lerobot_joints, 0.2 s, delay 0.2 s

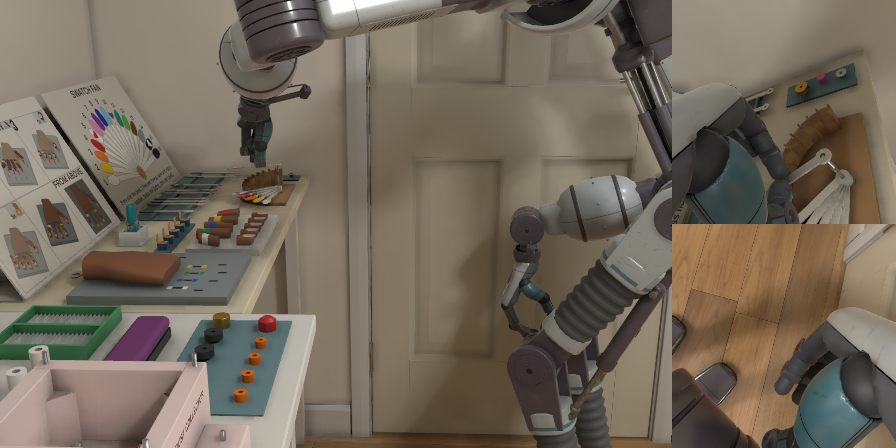R joints -9 13 -16 108 3 -75 8, 166 -155 446, -62 -13 -77, 75 17 -63, 37, tips 21 29 153, 30 87 155, 6 87 154. L joints 99 59 -94 107 59 -40 24, 724 222 852, 4 3 -100, -82 58 -2, 0, tips 24 -46 133, 27 -69 135, 9 -54 86. Torso joints 463. Base. Camera -383 1488 1204, 55 -79 -28, -82 -57 -2
{"right_j1.pos": -8.7, "right_j2.pos": 13.1, "right_j3.pos": -16.4, "right_j4.pos": 108.4, "right_j5.pos": 2.6, "right_j6.pos": -74.8, "right_j7.pos": 7.7, "right_grip.pos": 31, "right_thumb_x.pos": 21.3, "right_thumb_y.pos": 29.2, "right_thumb_z.pos": 153.3, "right_index_x.pos": 29.7, "right_index_y.pos": 86.9, "right_index_z.pos": 154.6, "right_middle_x.pos": 6.0, "right_middle_y.pos": 87.0, "right_middle_z.pos": 154.4, "left_j1.pos": 99.3, "left_j2.pos": 59.1, "left_j3.pos": -94.2, "left_j4.pos": 107.2, "left_j5.pos": 59.3, "left_j6.pos": -40.4, "left_j7.pos": 23.7, "left_grip.pos": 0, "left_thumb_x.pos": 24.2, "left_thumb_y.pos": -46.1, "left_thumb_z.pos": 132.7, "left_index_x.pos": 27.3, "left_index_y.pos": -69.1, "left_index_z.pos": 135.3, "left_middle_x.pos": 9.0, "left_middle_y.pos": -53.9, "left_middle_z.pos": 86.4, "t1.pos": 462.8, "forward.pos": 0.0, "left.pos": 0.0, "turn_left.pos": 0.0}

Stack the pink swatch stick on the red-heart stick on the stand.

{"right_j1.pos": -8.7, "right_j2.pos": 13.1, "right_j3.pos": -16.4, "right_j4.pos": 108.4, "right_j5.pos": 2.6, "right_j6.pos": -74.8, "right_j7.pos": 7.7, "right_grip.pos": 31, "right_thumb_x.pos": 21.5, "right_thumb_y.pos": 29.2, "right_thumb_z.pos": 153.3, "right_index_x.pos": 29.6, "right_index_y.pos": 86.9, "right_index_z.pos": 154.0, "right_middle_x.pos": 6.0, "right_middle_y.pos": 87.1, "right_middle_z.pos": 154.4, "left_j1.pos": 99.1, "left_j2.pos": 59.0, "left_j3.pos": -94.2, "left_j4.pos": 107.0, "left_j5.pos": 59.1, "left_j6.pos": -40.2, "left_j7.pos": 23.6, "left_grip.pos": 0, "left_thumb_x.pos": 24.2, "left_thumb_y.pos": -47.5, "left_thumb_z.pos": 132.0, "left_index_x.pos": 27.0, "left_index_y.pos": -68.2, "left_index_z.pos": 135.2, "left_middle_x.pos": 9.0, "left_middle_y.pos": -53.9, "left_middle_z.pos": 86.3, "t1.pos": 462.8, "forward.pos": 0.0, "left.pos": 0.0, "turn_left.pos": 0.0}
